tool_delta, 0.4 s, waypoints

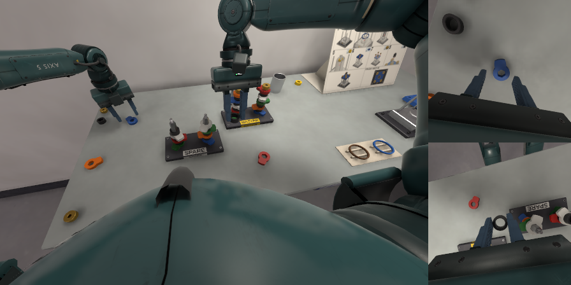R 58 270 294, 7 94 -34, -98 0 -20, 29. L -342 386 422, 0 100 0, 82 0 58, 54. Base. Head -11 53. Camera 427, 0 80 60, 100 0 0

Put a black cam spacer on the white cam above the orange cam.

R472573473499499500471 L500501499500500500500 B500500500 E500499
